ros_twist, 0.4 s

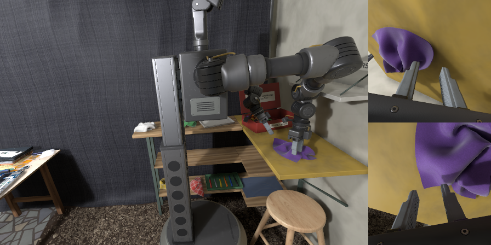R 476 -93 55, 0 0 -100, 81 58 0, 35. L 432 110 66, 43 -43 -79, 26 90 -35, 33. Base. Camera -5 -902 548, -5 93 -36, 100 2 -8

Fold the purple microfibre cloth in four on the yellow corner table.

right_twist: {linear: {x: 0.000, y: 0.000, z: -0.047}, angular: {x: 0.00, y: 0.00, z: 0.00}}
right_gripper: {position: 0.035}
left_twist: {linear: {x: 0.021, y: -0.024, z: -0.044}, angular: {x: 0.00, y: 0.00, z: 0.00}}
left_gripper: {position: 0.033}
cmd_vel: {linear: {x: 0.000, y: 0.000}, angular: {z: 0.000}}
